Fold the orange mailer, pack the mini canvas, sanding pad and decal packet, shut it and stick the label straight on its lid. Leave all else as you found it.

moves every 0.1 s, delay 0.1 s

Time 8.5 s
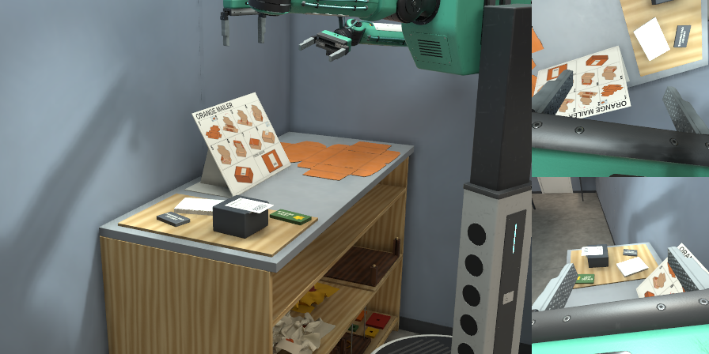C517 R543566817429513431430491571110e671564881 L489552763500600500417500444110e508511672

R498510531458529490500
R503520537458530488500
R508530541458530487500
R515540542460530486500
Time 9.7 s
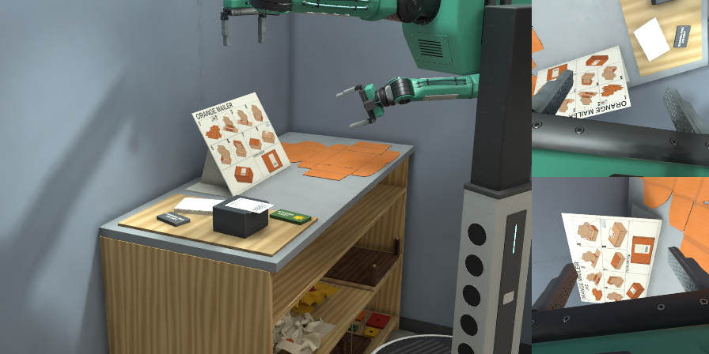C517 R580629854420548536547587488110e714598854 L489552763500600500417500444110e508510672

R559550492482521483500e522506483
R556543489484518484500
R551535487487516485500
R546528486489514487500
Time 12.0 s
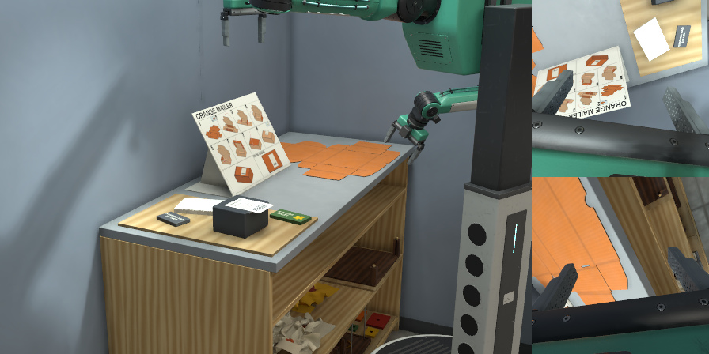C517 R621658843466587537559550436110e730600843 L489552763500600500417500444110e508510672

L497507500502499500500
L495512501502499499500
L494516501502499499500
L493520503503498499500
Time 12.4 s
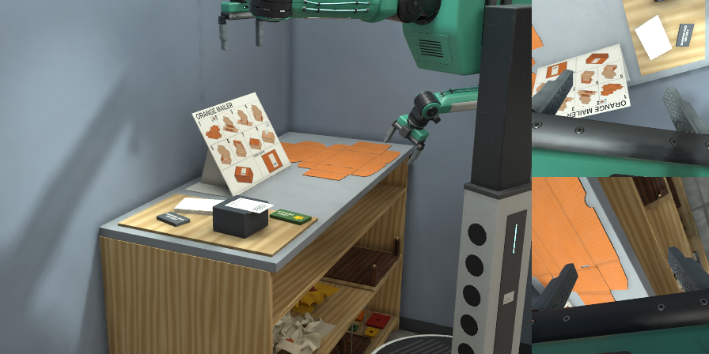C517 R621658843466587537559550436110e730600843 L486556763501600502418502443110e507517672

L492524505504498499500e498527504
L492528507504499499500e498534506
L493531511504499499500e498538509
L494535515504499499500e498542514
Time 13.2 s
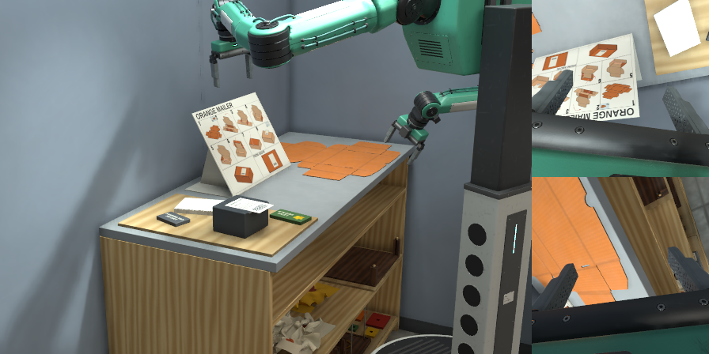C517 R621658843466587537559550436110e730600843 L480585776506599513419512442110e506550684

L515546541504506498500
L521546544503507497500e507546540
L526545548503509497500e510545544
L532543552503511498500e512541547
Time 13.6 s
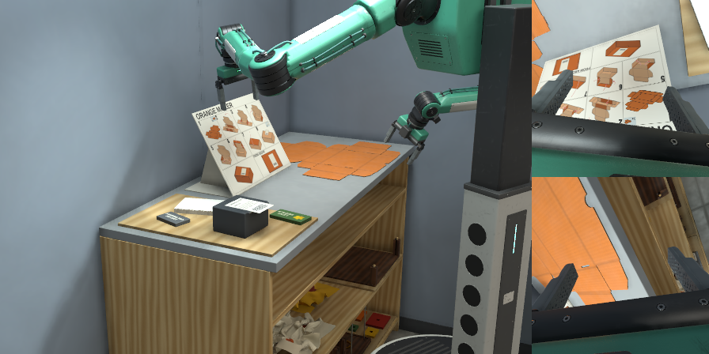C517 R621658843466587537559550436110e730600843 L486606795512598517415519451110e509570701

L538540555503512499500e513537550
L542535558503512499500e515533552
L547530559503513500500e518529554
L551525560503514501500e520524555
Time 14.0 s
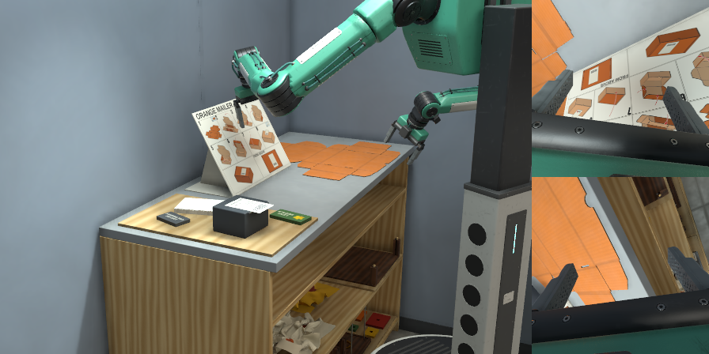C517 R621658843466587537559550436110e730600843 L503624820518597518408523468110e517584723

L554520559503515502500e522520555
L555515557503515503500e523515554
L557510555504515503500e524511553
L557506552504516504500e525508551
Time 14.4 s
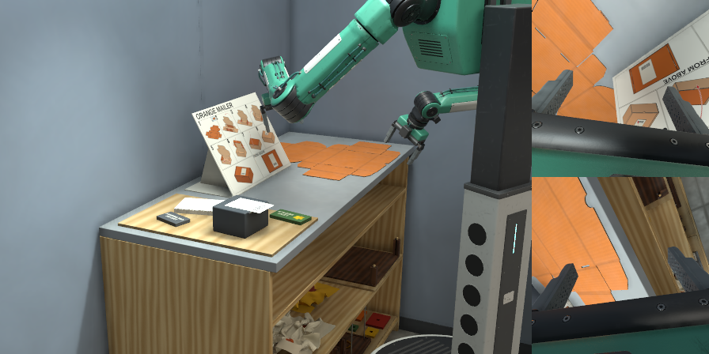C517 R621658843466587537559550436110e730600843 L527633846519596518403521491110e527592747

L556502548504515505500e526504548
L554498544504514505500e525501545
L551495539504513505500e524499541
L548494534504513505500e524497537
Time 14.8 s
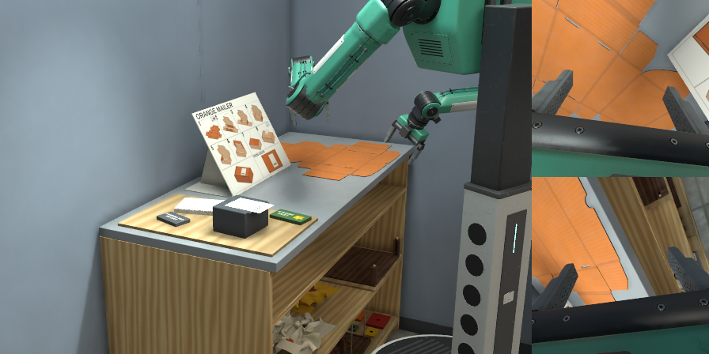C517 R621658843466587537558550436110e730600843 L551634867516597519402514514110e538593766

L544492530504512505500e523496533
L539492525503510504500
L534492521503509504500
L528492517503507504500
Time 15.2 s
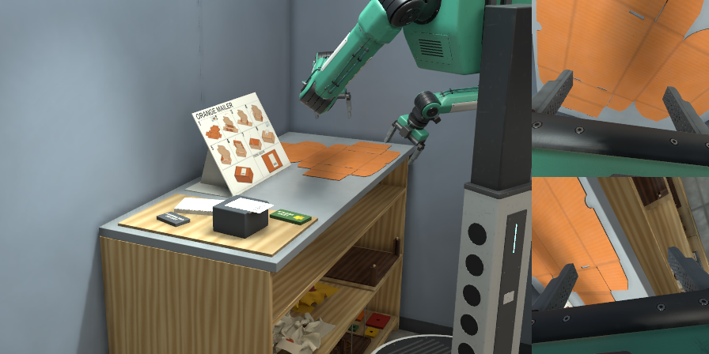C517 R621658843466587537558550436110e730600843 L570631880513597521405506532110e547591778

L523493513502506503500
L517494509502505502500
L510496504
L504497501501501501500
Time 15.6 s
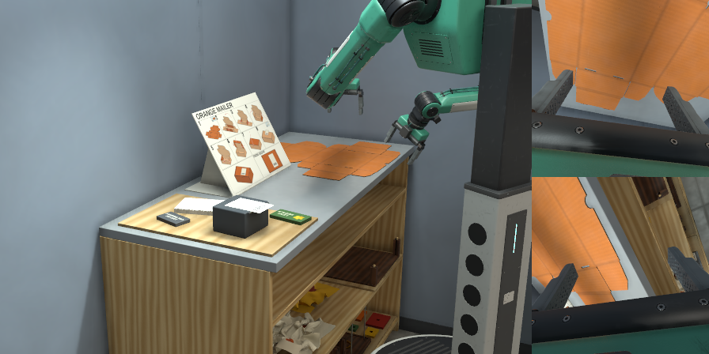C517 R621658843466587537558550436110e730600843 L579629885511597523408500540110e551589783

hold
hold
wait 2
L500499498
L500499497
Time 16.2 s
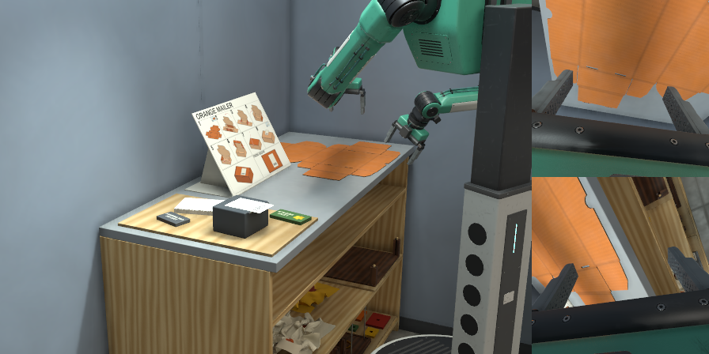C517 R621658843466587537558550436110e730600843 L580628886510597524408500540110e551589784

hold
hold
hold
R500500499500500500460 L493520503500500499474
R499501499500500500460 L485542507
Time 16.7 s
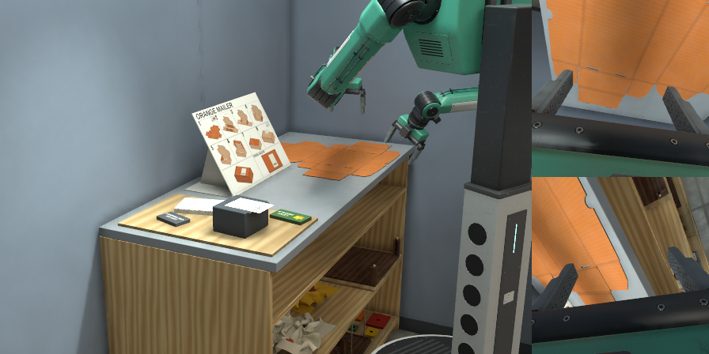C517 R621658843466587537558550436110e730600843 L580629886510597524408500540110e552589783

R499502500500500500460 L482551509
R499501500500500500465 L483550509
R500501500 L484550508
R500501500 L484549508
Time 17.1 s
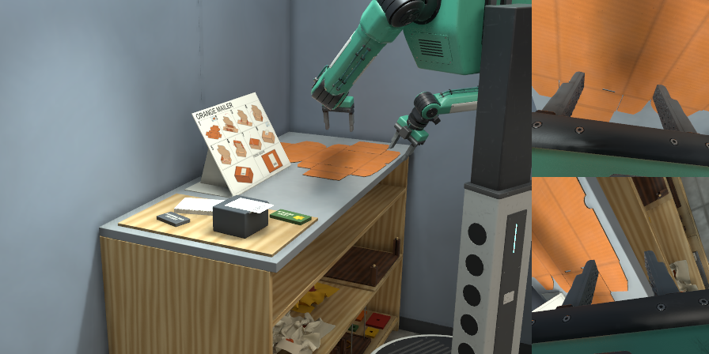C517 R621659844466587537558550436050e730600843 L572652891511597523408501540084e557590786

R500501500 L485547509
R499501500 L486544508
R499501500 L491533504
R500501500 L498521499
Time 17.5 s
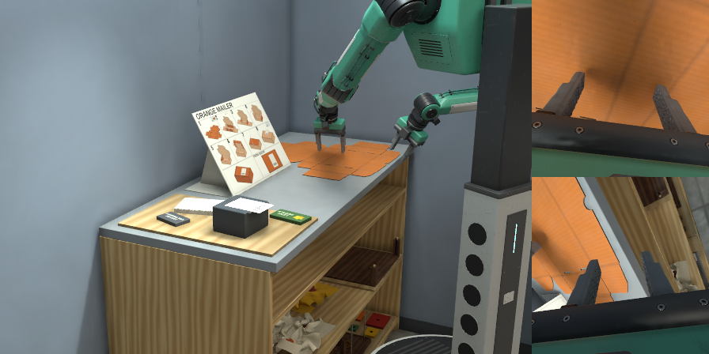C517 R621660844466587537558550436050e729601843 L566670895511597523408501540084e564586794

R500501499 L504510493500505501500
R499502500 L509508486500511500500
R498502501 L511509482500514499500
R498502501 L512509481499515500500
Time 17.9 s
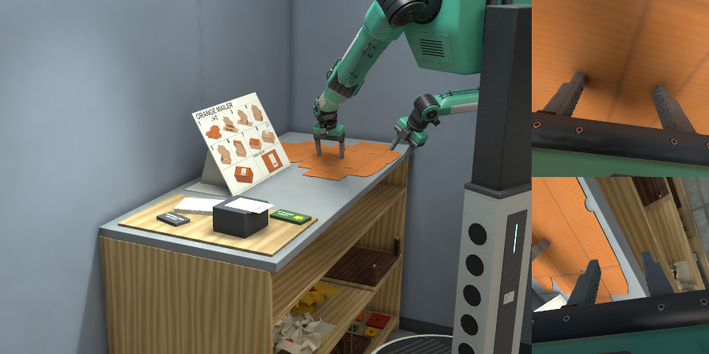C517 R621661845466587537558550436050e729601843 L567674893513596524413500549083e565587793

L513509479498515500500
R500501500 L511509478498515500500
R500501500 L510509478499515500500
R500501500 L509509478499515500500
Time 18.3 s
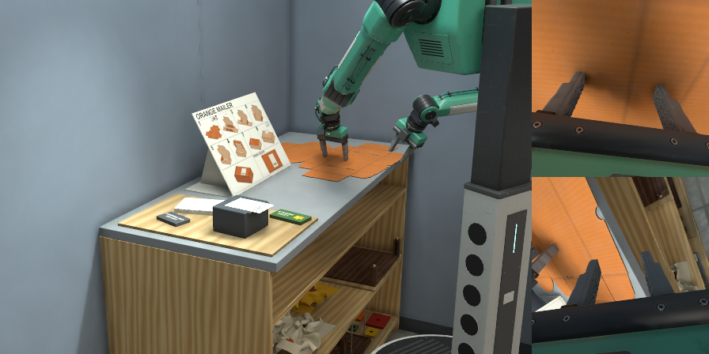C517 R621662845466587537558550436050e729601843 L572674887518596520425500566083e562591787

L505509483499510500500
L502509489
hold
hold
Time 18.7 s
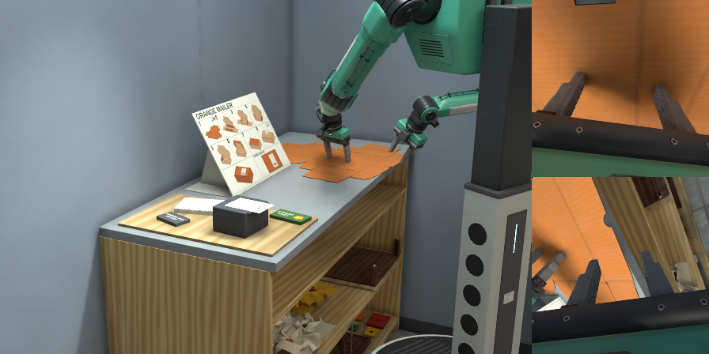C517 R621662845466587537558550436050e729601843 L573674884520596519432500574084e561593785

hold
hold
R498499499
R497499498
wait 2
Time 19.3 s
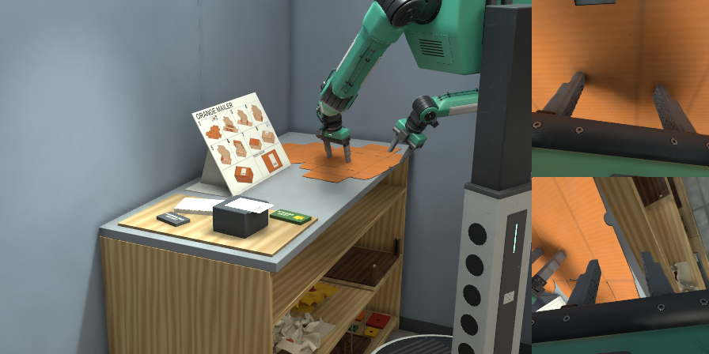C517 R620662845466587537558550436050e728601843 L573674884520596519432500574084e561593785

hold
R510500519500491500500
R519500536500484500500
R515499528500489500500
R505499509500496500500
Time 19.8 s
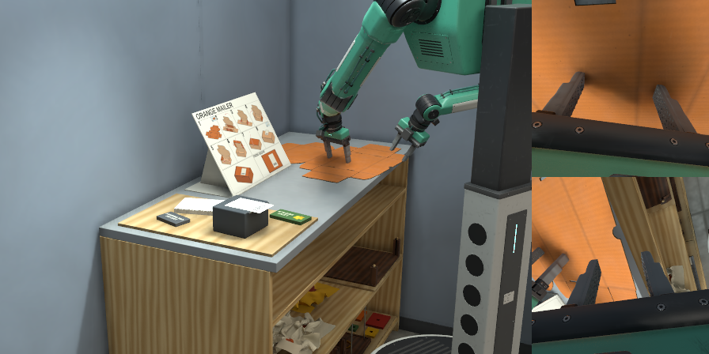C517 R625662855462587532567550445050e736592851 L573674884520596519433500574084e561593785

hold
hold
R499499499
hold
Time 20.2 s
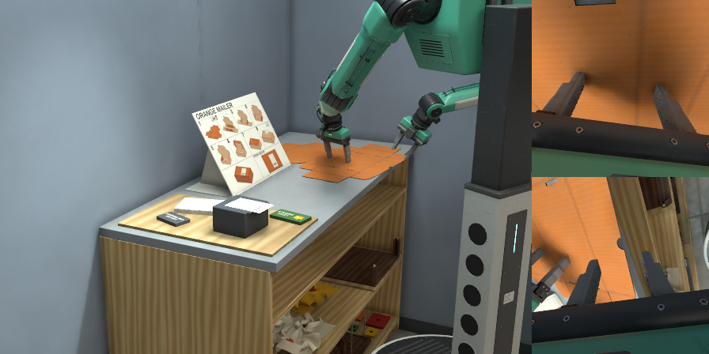C517 R626662855461587531568550446050e736592851 L573674884520596519433500574084e561593785

R500500500
hold
hold
hold
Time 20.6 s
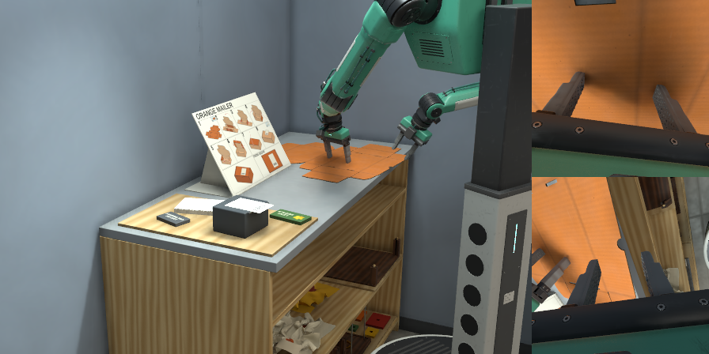C517 R626662855461587531568550446050e736592851 L573674884520596519433500574084e561593785

R496513515500498500500
R491527531500496500500
R487533534500496500500
R486531527500497500500
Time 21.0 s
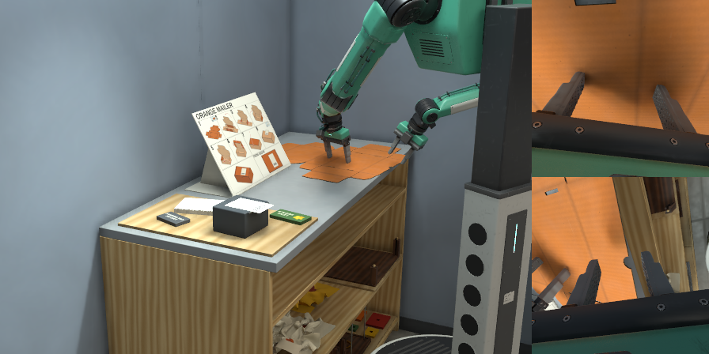C517 R623672866460587529570550449050e731592854 L573674884520596519433500574084e561593785

R489516515
R493498506
R496487501499499498500
R497481501497499495500
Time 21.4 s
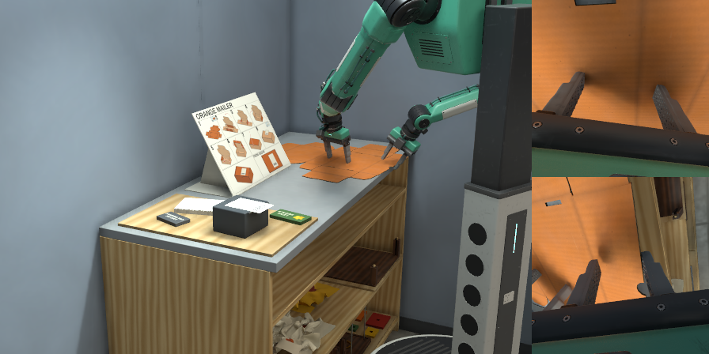C517 R620674871460587528572549450050e727592856 L573674884520596519433500574084e561593785

R493475504497500495500
R488471508498501496500
R482471511
R478475514500500500500
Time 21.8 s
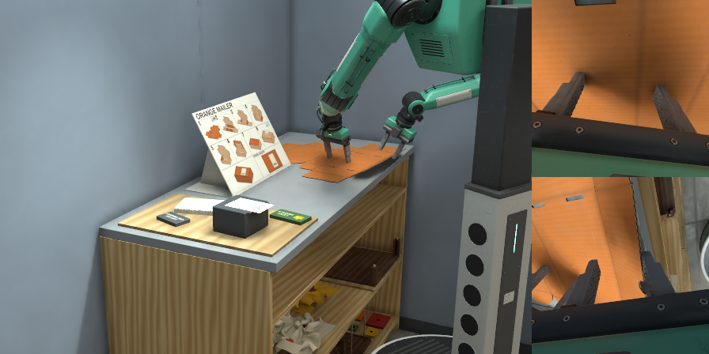C517 R616663873466591524574542448051e723588862 L573674884520596519432500574084e561593785

R476482515
R476488516
R476494515
R475499515
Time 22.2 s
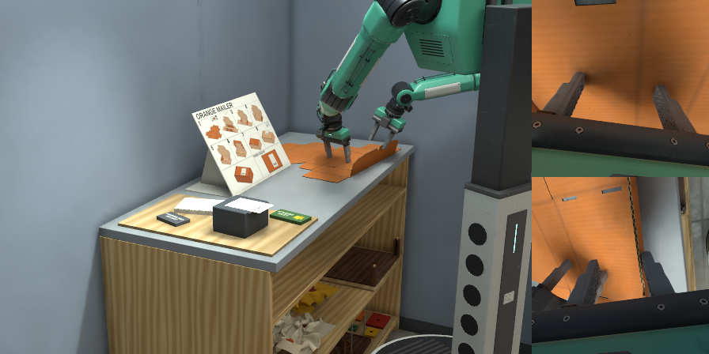C517 R606658880466591524575541448050e715588865 L573674884520596519432500574084e561593785

R476505515
R478510514
R481514512
R484518510
